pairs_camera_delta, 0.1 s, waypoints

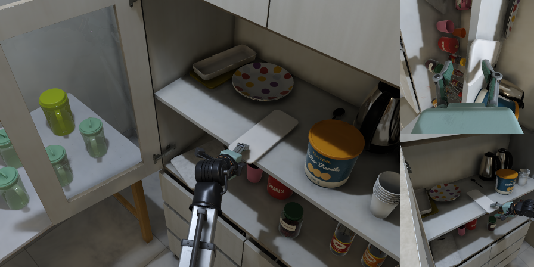R 127 76 1248, 43 -12 90, 26 -94 -24, 63. Base. Camera 2154, -2 -71 -70

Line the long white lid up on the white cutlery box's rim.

position x=-3 y=-2 z=-4 rotation rx=+10.1 ry=+3.8 rz=-4.2 grip=-5
